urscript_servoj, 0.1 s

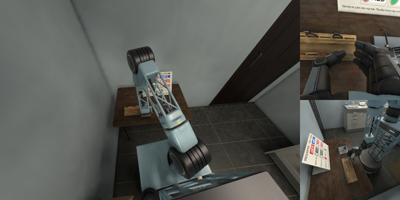R joints -17 58 2 133 26 -52 91, 617 96 79, 65 -13 -75, -14 -99 5, 22, tips 0 -24 176, 30 22 178, 0 21 178, -30 22 178. Torso joints 597. Camera 14 188 1022, 61 -13 -79, -21 -98 0
servoj([-0.2992, 1.0076, 0.0341, 2.3255, 0.4565, -0.9027, 1.5844])
rq_move(218)
set_thumb([0.000, -0.024, 0.176])
set_index([0.030, 0.022, 0.178])
set_middle([0.000, 0.021, 0.178])
set_ring([-0.030, 0.022, 0.178])
set_torso([0.597])

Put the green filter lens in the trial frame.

servoj([-0.2970, 1.0292, 0.0364, 2.3147, 0.4524, -0.9143, 1.5884])
rq_move(219)
set_thumb([0.000, -0.023, 0.176])
set_index([0.030, 0.021, 0.178])
set_ring([-0.030, 0.021, 0.178])
